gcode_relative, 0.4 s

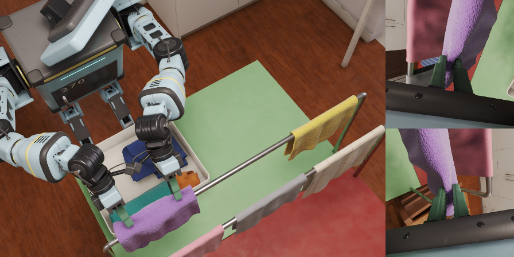R 723 -121 1225, 63 8 -77, 78 -2 63, 12. L 728 30 1221, 64 -10 -76, -76 2 -64, 13. Base. Camera 1148 -119 2372, -43 23 -87, 53 85 -4

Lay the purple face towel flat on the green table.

T1 G91 G1 X-2.2 Y0.3 Z2.0 A0.0 B0.0 C0.0 S10.2
T2 G91 G1 X-1.3 Y0.1 Z2.5 A0.0 B0.0 C0.0 S10.3
